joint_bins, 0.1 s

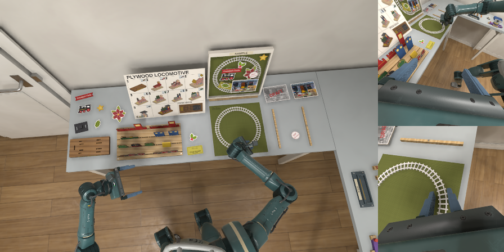R joints 26 66 -39 99 -150 97 109, 415 -534 39, 4 -62 -78, -100 -7 0, 30. L joints 52 33 -31 97 -78 87 -45, 468 79 256, -7 -83 -55, -100 10 -1, 110. Torso joints 385. Base. Camera 274 -108 1398, 27 -12 -96, -42 -91 -1

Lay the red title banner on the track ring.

126 133 128 139 129 124 123 69 128 128 128 128 128 128 128 255 128 128 128 128
